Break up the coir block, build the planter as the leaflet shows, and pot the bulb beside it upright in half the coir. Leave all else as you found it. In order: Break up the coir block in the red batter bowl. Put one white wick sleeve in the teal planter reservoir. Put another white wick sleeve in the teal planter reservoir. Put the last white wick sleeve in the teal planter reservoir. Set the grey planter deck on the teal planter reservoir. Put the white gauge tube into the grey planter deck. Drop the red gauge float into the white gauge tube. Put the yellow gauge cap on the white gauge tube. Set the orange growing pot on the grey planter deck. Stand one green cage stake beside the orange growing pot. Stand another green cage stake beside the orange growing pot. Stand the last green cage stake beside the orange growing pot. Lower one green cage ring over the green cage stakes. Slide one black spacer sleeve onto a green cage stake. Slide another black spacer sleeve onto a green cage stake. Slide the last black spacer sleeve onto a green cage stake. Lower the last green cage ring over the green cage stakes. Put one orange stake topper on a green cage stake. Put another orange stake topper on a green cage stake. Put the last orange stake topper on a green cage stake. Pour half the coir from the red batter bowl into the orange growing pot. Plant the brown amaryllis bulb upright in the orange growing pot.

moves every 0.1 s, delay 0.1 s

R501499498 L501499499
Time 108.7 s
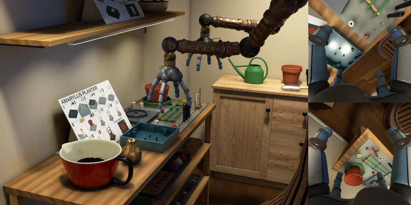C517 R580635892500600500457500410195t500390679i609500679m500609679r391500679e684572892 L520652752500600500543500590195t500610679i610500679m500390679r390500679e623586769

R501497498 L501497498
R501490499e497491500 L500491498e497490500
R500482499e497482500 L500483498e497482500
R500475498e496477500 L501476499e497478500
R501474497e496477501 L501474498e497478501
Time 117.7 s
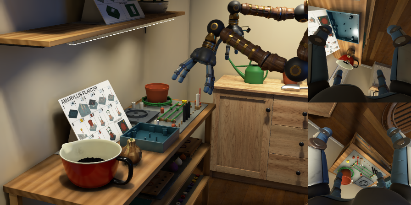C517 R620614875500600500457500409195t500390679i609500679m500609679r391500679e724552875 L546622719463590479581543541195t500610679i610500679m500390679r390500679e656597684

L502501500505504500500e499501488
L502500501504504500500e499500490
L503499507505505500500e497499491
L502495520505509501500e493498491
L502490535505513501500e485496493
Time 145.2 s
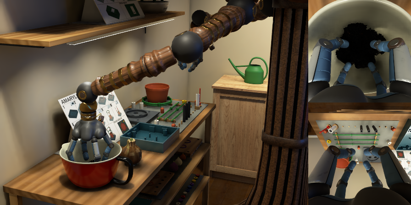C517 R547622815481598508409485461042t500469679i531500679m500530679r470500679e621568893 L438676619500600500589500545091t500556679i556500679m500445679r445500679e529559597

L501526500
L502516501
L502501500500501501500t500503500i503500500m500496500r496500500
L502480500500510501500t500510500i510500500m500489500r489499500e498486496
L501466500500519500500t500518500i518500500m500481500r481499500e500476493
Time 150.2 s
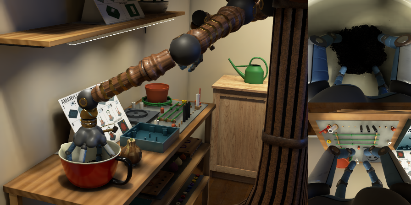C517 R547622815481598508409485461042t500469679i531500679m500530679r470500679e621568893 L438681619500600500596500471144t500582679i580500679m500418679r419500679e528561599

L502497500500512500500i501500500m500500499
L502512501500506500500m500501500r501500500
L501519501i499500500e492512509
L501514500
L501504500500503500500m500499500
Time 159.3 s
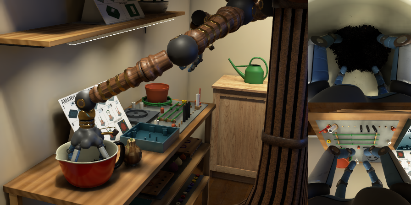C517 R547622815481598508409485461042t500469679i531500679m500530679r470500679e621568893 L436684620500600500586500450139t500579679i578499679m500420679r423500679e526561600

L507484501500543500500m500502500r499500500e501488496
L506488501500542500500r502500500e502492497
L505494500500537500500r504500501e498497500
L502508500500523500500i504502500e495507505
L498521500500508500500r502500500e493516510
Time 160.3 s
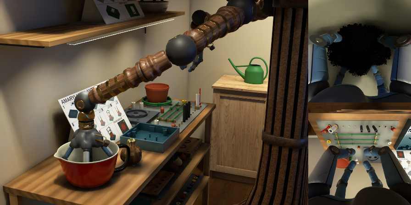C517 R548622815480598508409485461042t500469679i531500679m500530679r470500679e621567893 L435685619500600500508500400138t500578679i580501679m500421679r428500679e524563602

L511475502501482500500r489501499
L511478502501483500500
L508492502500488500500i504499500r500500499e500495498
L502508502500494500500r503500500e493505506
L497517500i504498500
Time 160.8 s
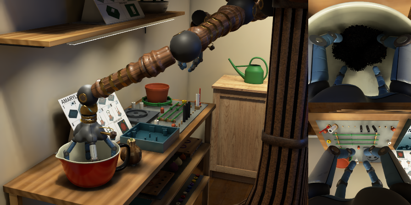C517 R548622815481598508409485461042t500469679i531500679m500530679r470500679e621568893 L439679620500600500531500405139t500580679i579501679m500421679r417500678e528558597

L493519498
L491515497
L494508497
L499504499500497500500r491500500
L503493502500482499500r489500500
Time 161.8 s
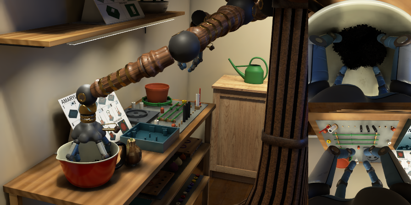C517 R547622815481598508409485460042t500469679i531500679m500530679r470500679e621568893 L438678621500600500577500436140t500580679i579500679m500420679r416500679e528558598

L496524494i502500500e491519512
L494521492
L496511493
L500504496500501500500t500499500r493500499
L502487498500504500500r491501499
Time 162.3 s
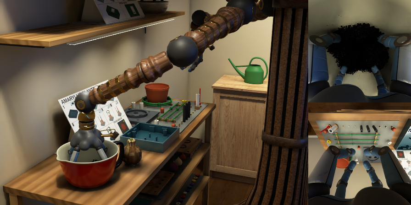C517 R547622815481598508409485461042t500469679i531500679m500530679r470500679e621568893 L436685619500600500582500442138t500579679i579500679m500422679r427500679e526563601

L502468499500507500500t500501500r490501499
L502455500500509500500i501501500r491501499e503472490
L503451502500510499500i499500500e501470492
L503452503501510499500i498500500r501500500e502472493
L503456503501509500500e502475494
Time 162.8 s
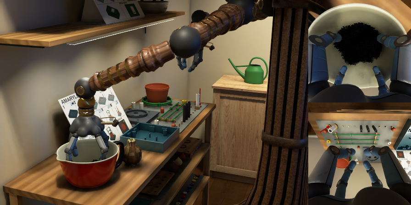C517 R547622814481598508409485460042t500469679i531500679m500530679r470500679e621568893 L436672618500600499575500434140t500580679i581500679m500420679r418501678e528552596

L501471502500506500500r504499501
L501489500
hold
hold
hold
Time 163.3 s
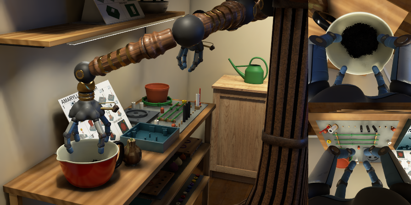C517 R547622815481598508409485461042t500469679i531500679m500530679r470500679e621568893 L437657619500600500567500426140t500580679i580500679m500420679r420500679e530545594

hold
L501501500500483500500t500506500i506500500m500494500r494500500
L500504500500466500500t500511500i511500500m500489500r488500500
L500506501500461500500t500513500i513500500m500487500r487500500e495506504
L500505501500461500500e495503504
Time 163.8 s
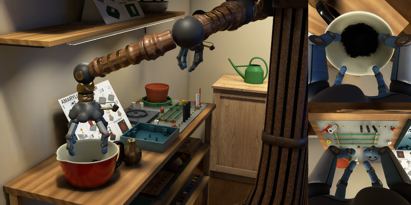C517 R548622815481598508409485461042t500469679i531500679m500530679r470500679e621568893 L437658619500600500580500440146t500583679i582500679m500417679r418500679e530546594

L500504500500461501500e496505503
L500505500500462501500e497506503
L501508501500467500500e496508504
L501512501500474500500e495511505
L501519501500486500500e496515506
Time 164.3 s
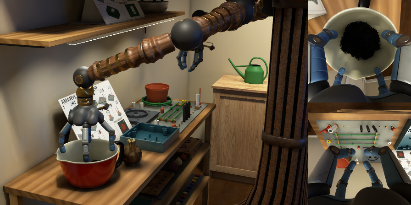C517 R547622815481598508409485461042t500469679i531500679m500530679r470500679e621568893 L436662619500600500599500515167t500594679i593500679m500407679r407500679e529549595

L501521500t500501500i502500500m500498500r498500500e494514507
L501513500t500507500i507500500m500493500r492500500e496509505
L501503501t500507500i508500500m500493500
Lm500493500
L502498500t500502500m500493499
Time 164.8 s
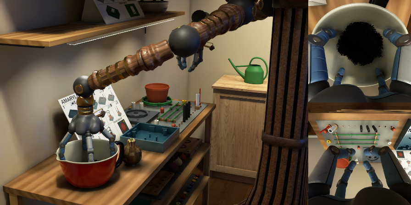C517 R547622815481598508409485461042t500469679i531500679m500530679r470500679e621568893 L436670620500600500596500527176t500599679i597500679m500404680r402500680e527554597

Li505501499r496501499
Lt500503499m500493498
Lt500504499i506501498m500492498r495501498
L501499500500501501500i507501498m500491498r494501498
L501499500500508501500t500505499m500491497
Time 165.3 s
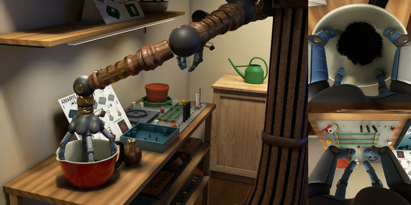C517 R547622815481598508409485461042t500469679i531500679m500530679r470500679e621568893 L436670620500600500596499527177t500599679i598500680m500403680r402499680e527554597

L501499500500515500500i508501498m500490497r493501498
L501499500500518500500t500506498i509501497m500489496
L501499500500519501500m500488496r492501497
L502499501500520501500t500507498i510501497r491501497e498498501
L501499500500520500500i510501497m500486496r490500497
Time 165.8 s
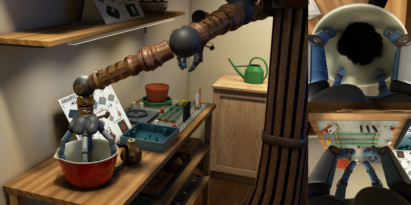C517 R547622815481598508409485461042t500469679i531500679m500530679r470500679e621568893 L436670619500600500600500502177t500599679i598500680m500403680r402501679e528554597

L501499500500519500500i511501497
L502499501500519500500t500507498m501485495r489499497
L502499501500519500500t500508498i512501496m501484495r488499497
L501499500500519501500m501483495e497499502
L501499500500519501500t500509498i513502496r487499497
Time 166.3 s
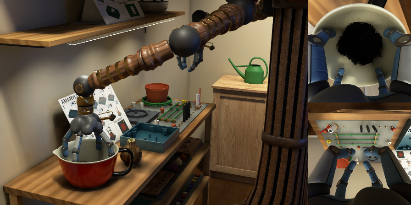C517 R547622815481598508409485461042t500469679i531500679m500530679r470500679e621568893 L436670620500600500594500466177t500599679i598500679m500403680r402501679e527554597

L501499500500519500500t500510497m501482494r486499496
L501499500500519500500i513502496m500482494r485499496
L501499501500519500500t500511497i514502496m500481494
L502499501500519500500m500480494r484500496
L502499500500518500500i515502496r484499495e497500502
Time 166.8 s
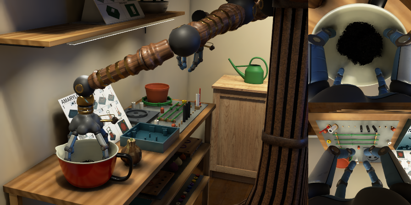C517 R547622815481598508409485461042t500469679i531500679m500530679r470500679e621568893 L436670619500600500578500437177t500599679i599500679m500402680r402500680e527553597

L501500500500511500500i516502495m501479493r483499494
Lt500502500i506501498m500490497r491500497
Lt500498500i499500499m499499498r499500498
Lt500497500i497500500m499501499r501501499
Lm500503499r503501499
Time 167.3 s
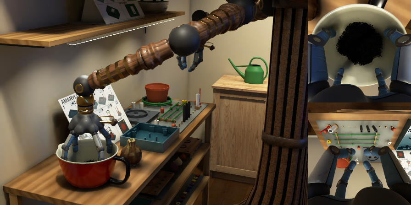C517 R547622815481598508409485461042t500469679i531500679m500530679r470500679e621568893 L436670619500600500563500423177t500598679i598500679m500402680r402499680e527553597

Lt500496500i493500501m500506501r507500501
Lt500487502i480500503m500520503r520500503
Lt500478501i467500501m500532502r532500502
Lt500503499i505500499m500496499r495500499
L502496500
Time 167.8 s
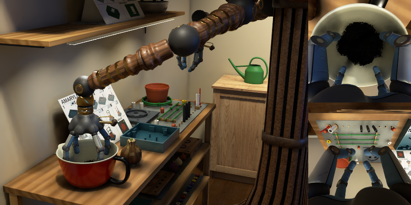C517 R547622815481598508409485461042t500469679i531500679m500530679r470500679e621568893 L436670619500600500564500423143t500583681i579500681m500421681r421500681e527553597

L502484500
L501472500
L501467501e502481496
L502468501t500501500e500481497
L502480501e500489499
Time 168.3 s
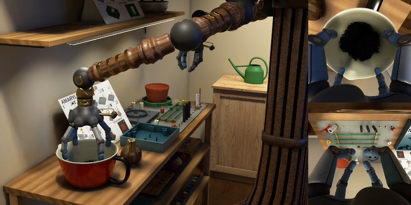C517 R547622815481598508409485461042t500469679i531500679m500530679r470500679e621568893 L436660619500600500564500423169t500594679i594500679m500406679r406500679e529547595

Le497498502
hold
hold
hold
hold
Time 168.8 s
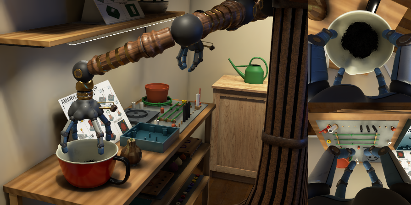C517 R547622815481598508409485461042t500469679i531500679m500530679r470500679e621568893 L436656619500600500564500423170t500595679i595500679m500406679r405500679e529544594

R490511488499500499500 L508486503501505501500t500505500i506500500m500494500r494500500
R476522475499500497500 L516474507503510502500t500511500i511500500m500488500r489500500
R471526470499500496500 L526475510504516503500t500512501i514500500m500486500r486500500
R472526470499500497500 L535481514505522503500t500509500e533488481
R473527471498500498500e465513476 L539481517506525504500e534489482
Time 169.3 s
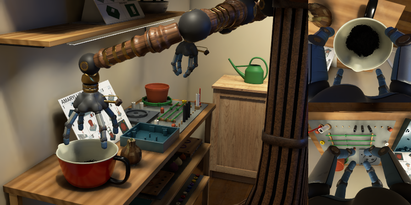C517 R539630806485599507409489461042t500469679i531500679m500530679r470500679e608572887 L442648622498600503552504414192t500605679i606500679m500394679r394500679e537540589

R474527472498500498500e467511475 L538478518506526504500e534492484
R474527473498500498500 L534475519506526504500e530492487
R473528472498500498500 L531473519507525503500e526492490
R473527473499500497500 L527470520507525503500e517470495
R474527473499500498500 L523469520506525503500e505447502
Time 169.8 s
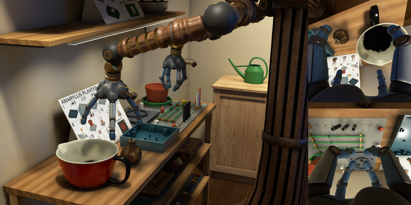C517 R525644792491599504408493461042t500469679i531500679m500530679r470500679e590579872 L459638631494599514510514402195t500610679i610500679m500390679r390500679e555533581

R475529473498500498500 L522467521506525503500e499441508
R475529474498500498500 L521465522506525504500e499445511
R476531473498500498500 L521465522507525504500e501451512
R478532474498500498500 L520464523507525504500e501457513
R483532480498500499500 L518464523506526504500e500464513
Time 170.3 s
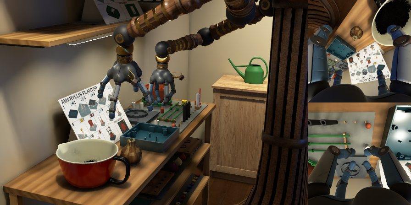C517 R510660777498600502408499462042t500469679i531500679m500530679r470500679e576586855 L471620643497596527462523410195t500610679i610500679m500390679r390500679e558502584

R490531488499500500500 L517464523506526503500e499469513
R496520496 L516463524507525503500e499472513
L515465524506524503500e498476512
R501499501 L511477516504516502500e497487508
L505491506e496499502
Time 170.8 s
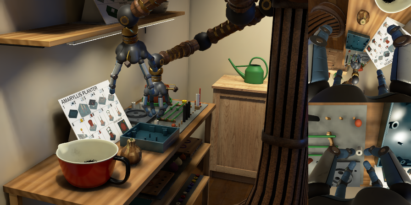C517 R503675769501600500408501462042t500469679i531500679m500530679r470500679e572590846 L480601656505593537424527442195t500610679i610500679m500390679r390500679e560483592

Le496504499
L500500499501500500500
hold
R502500501
R502508501
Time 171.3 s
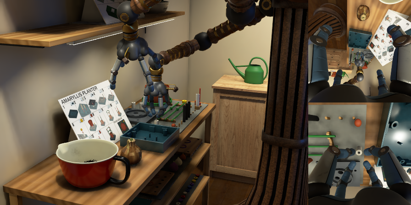C517 R503675768500600500408500462042t500469679i531500679m500530679r470500679e572590846 L482598659508592539418528450195t500610679i610500679m500390679r390500679e560483592

R503517501 L502498501
R503520500
R502518500
R501514500
R501510500
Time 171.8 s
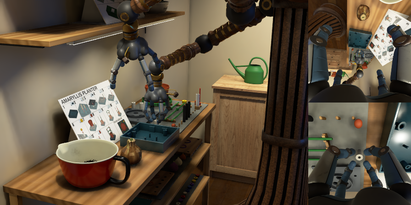C517 R504682769500600500408500462042t500469679i531500679m500530679r470500679e574594844 L482597659508592539418528450195t500610679i610500679m500390679r390500679e560482592

R502505501
hold
hold
Rt500502500i498500500m500497500r503500500
Rt500505500i495500500m500495500r505500500
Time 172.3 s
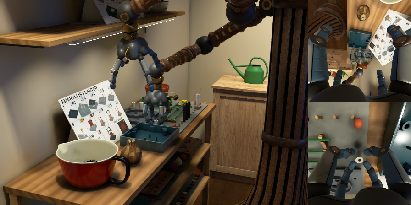C517 R504686769500600500408500462042t500469679i531500679m500530679r470500679e574595843 L482597659508592539418528450195t500610679i610500679m500390679r390500679e560482592

Rt500505500m500495500r505500500
Rt500505500i495500500m500494500r506500500
Rt500505500i495500500m500494500r506500500
Rt500505500i495500500m500494500r506500500
Rt500505500i495500500m500494500r506500500
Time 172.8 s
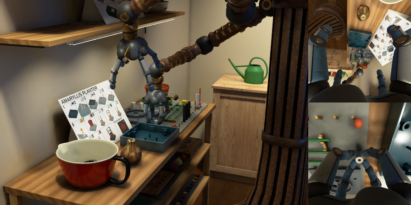C517 R504686769500600500408500462026t500477679i524500679m500523679r477500679e574595843 L482597659508592539418528450195t500610679i610500679m500390679r390500679e560482592

Rt500505500i495500500m500494500r506500500
Rt500505500i495500500m500494499r506500499
Rt500503498i496500498m500494497r506500497
Rt500511493i485500491m500483490r516500490
Rt500518489i475500484m500473483r526500483
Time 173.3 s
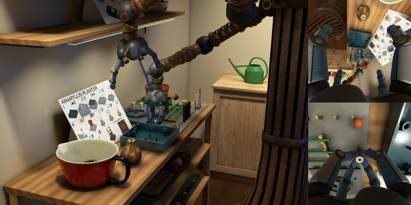C517 R504686769500600500408500462019t500480680i521500680m500519680r481500680e574595843 L482597659508592539418528450195t500610679i610500679m500390679r390500679e560482592

Rt500520487i472500481m499470480r529500480
Rt500520488i472500482r528500481
R501498499
R501485496t500519489i473500483e493492499
R499471491e489487499
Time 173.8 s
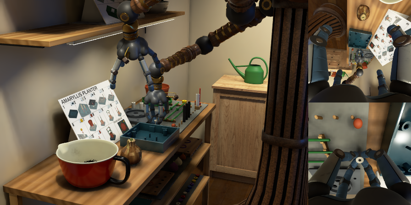C517 R504685768500600500408500462016t500481678i519500678m500518679r483500679e574595843 L482597659508592539418528450195t500610679i610500679m500390679r390500679e560482592

R496466477e483486488
R493469463e477487475
R490476454e474489466
R488483451e474491460
R488487450e476491456
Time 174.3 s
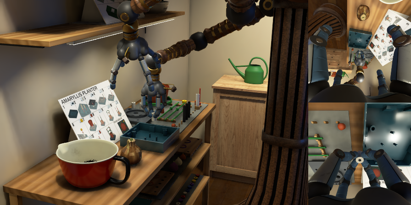C517 R499670751500600500408500462017t500481678i519500678m500518679r483500679e565588835 L482598659508592539418528450195t500610679i610500679m500390679r390500679e560483592

R488490450e479491454
R488495450e482492451
R488502452e485494449
R489512460e491498454
R492518470
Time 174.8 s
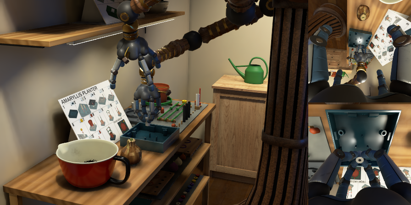C517 R492668723501600501408501462017t500481678i519500678m500518679r483500679e554584809 L482597659508592539418528450195t500610679i610500679m500390679r390500679e560482592

R496513484
R500505496
hold
hold
hold
